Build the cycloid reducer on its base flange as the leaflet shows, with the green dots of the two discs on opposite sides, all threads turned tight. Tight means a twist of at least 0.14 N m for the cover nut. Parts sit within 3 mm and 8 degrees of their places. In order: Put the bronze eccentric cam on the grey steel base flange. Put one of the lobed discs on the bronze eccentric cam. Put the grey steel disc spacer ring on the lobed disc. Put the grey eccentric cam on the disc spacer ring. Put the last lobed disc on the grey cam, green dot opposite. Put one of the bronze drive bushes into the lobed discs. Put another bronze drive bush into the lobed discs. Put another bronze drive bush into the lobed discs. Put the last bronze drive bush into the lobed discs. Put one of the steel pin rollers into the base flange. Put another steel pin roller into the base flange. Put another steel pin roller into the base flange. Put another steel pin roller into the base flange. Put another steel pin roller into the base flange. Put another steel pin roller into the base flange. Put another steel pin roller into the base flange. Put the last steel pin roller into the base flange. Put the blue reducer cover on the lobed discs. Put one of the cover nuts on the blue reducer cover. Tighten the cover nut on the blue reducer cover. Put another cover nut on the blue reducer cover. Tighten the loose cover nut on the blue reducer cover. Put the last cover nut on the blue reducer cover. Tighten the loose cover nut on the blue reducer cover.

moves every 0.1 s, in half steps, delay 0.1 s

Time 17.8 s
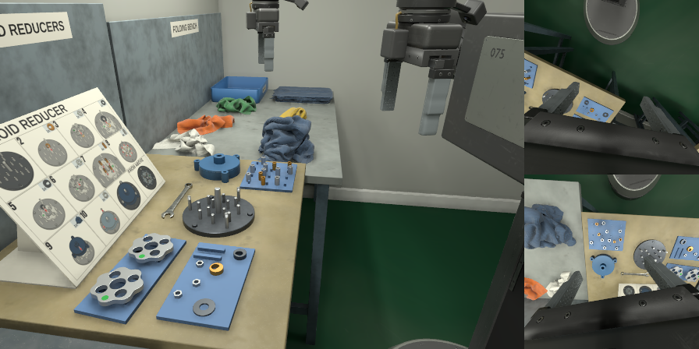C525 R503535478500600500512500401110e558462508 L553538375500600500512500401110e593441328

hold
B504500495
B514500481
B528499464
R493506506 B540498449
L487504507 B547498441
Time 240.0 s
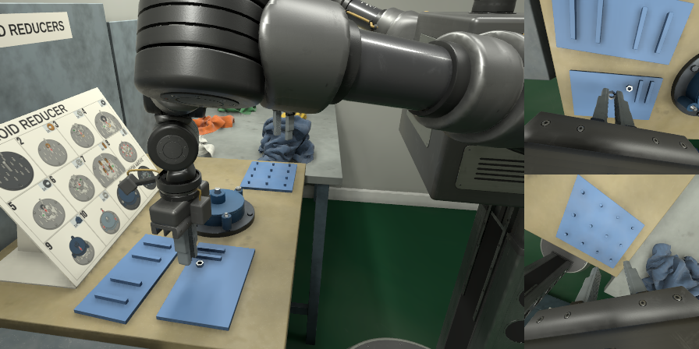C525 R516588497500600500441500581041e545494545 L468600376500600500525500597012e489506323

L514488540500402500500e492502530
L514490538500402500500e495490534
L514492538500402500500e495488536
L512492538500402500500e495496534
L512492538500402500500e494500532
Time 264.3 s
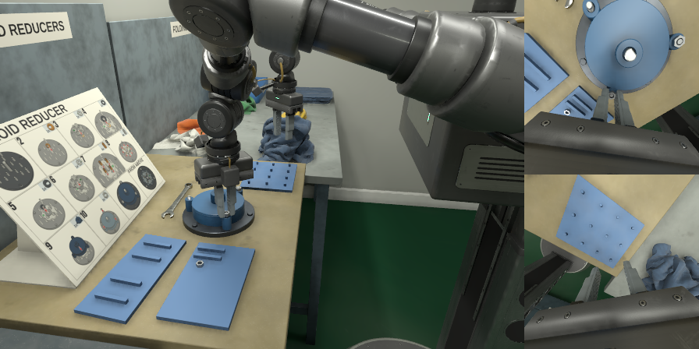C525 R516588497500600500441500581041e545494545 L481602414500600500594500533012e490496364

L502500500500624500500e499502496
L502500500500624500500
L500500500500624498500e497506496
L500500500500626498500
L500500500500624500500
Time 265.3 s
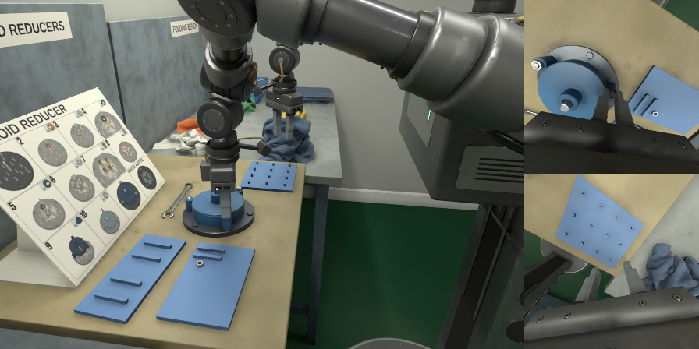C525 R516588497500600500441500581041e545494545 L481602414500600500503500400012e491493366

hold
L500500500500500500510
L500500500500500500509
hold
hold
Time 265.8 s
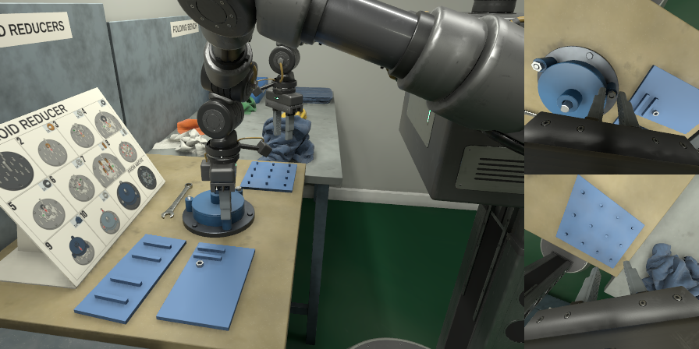C525 R516588497500600500441500581041e545494545 L481602414500600500503500400021e491493366

L500498498500474500500
L500496498500428500500
L502496500500392500500
L502500500500378500500
L500500500500374500500
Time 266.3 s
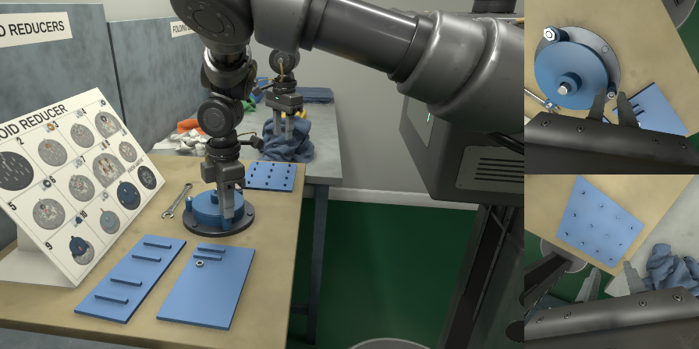C525 R516588497500600500441500581041e545494545 L481602414500600500553500415021e490495364

L500500500500376500500
L500500500500374500500
L500500500500376500500
L500500500500376500500
L500500498500374500500e494520493
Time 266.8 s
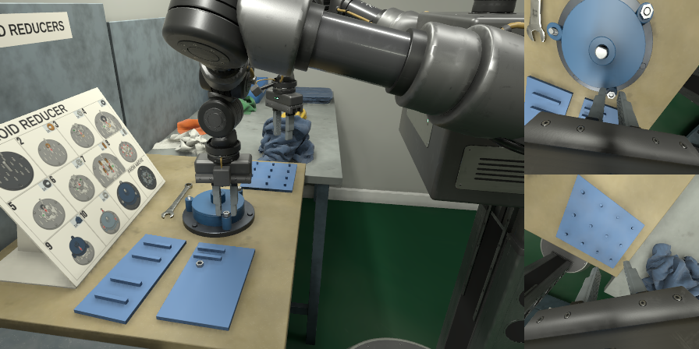C525 R516588497500600500441500581041e545494545 L481602414500600500600500508021e487502361

L500500500500374500500
L500500500500376500500
L500500500500376500500
L500500500500378500500e497512496
L500500500500378500500e500498502
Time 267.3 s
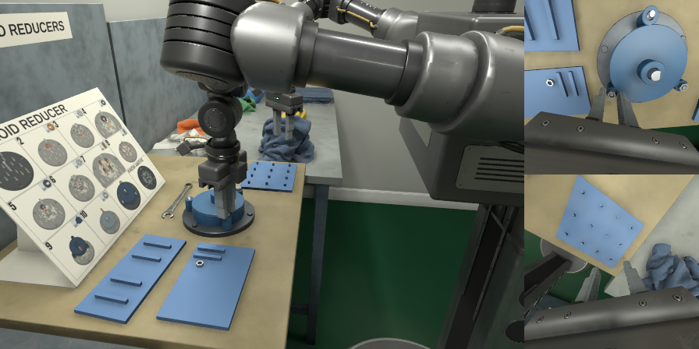C525 R516588497500600500441500581041e545494545 L481602414500600500539500592021e486508358

L502500500500374500500
L502500500500374500500e500500502
L500500500500376500500e500498502
L500500500500376500500e500500502
L500500500500376498500e500500502
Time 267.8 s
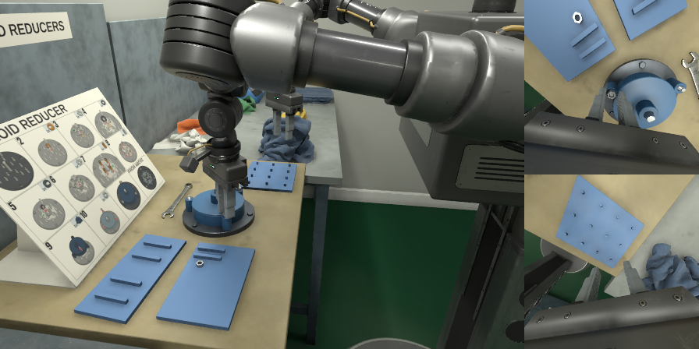C525 R516588497500600500441500581041e545494545 L481602414500600500436500577021e486508358

L500500500500374500500
L500500500500376500500e500498502
L502502498500376500500e500498502
L500500498500376500500e500500500
L500500500500402500479e500502500
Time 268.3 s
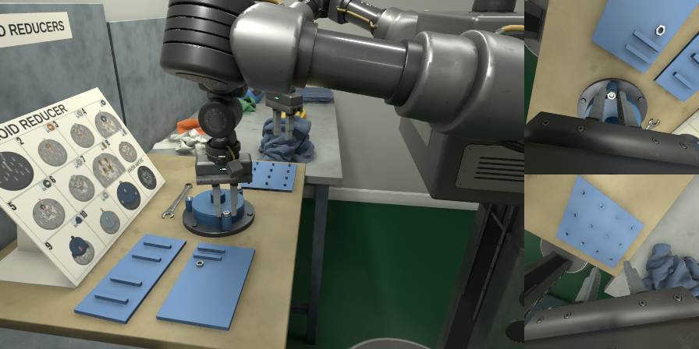C525 R516588497500600500441500581041e545494545 L481602414500600500402500479021e486508358

L500500500500448500500
hold
hold
hold
hold
L500500500500548500500
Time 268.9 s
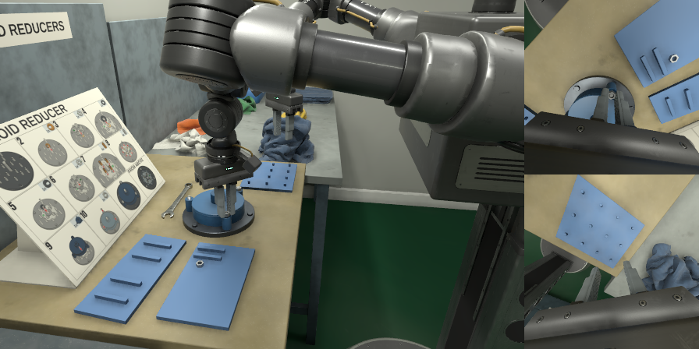C525 R516588497500600500441500581041e545494545 L481602414500600500415500447012e486509358

L500500500500596500500
L500500500500622500500e506474509
L500500500500622500500
L502500500500626500500
L502500500500626500500e509472513
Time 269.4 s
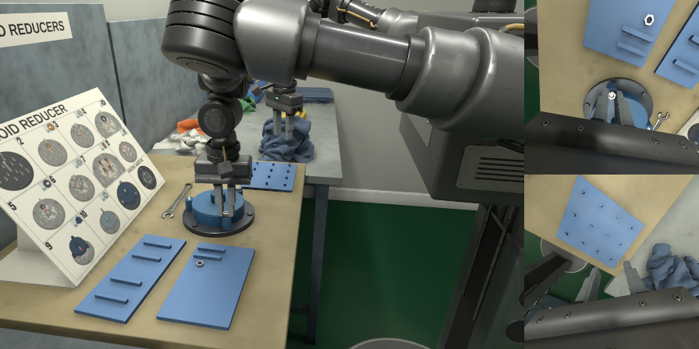C525 R516588497500600500441500581041e545494545 L481602414500600500402500519012e486505359

L502500500500626500500
L502500500500624500500
L502500500500622500500
L502500500500624500500e510474516
L502500500500624500500
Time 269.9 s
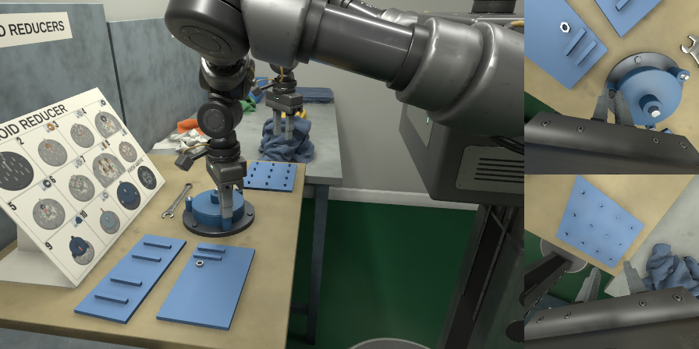C525 R516588497500600500441500581041e545494545 L481602414500600500472500596012e488499362

L502500500500624500500e504490509
L502500500500622500500
L502500500500622500500e500502498
L502500500500626500500
L502500500500624500500e500502498
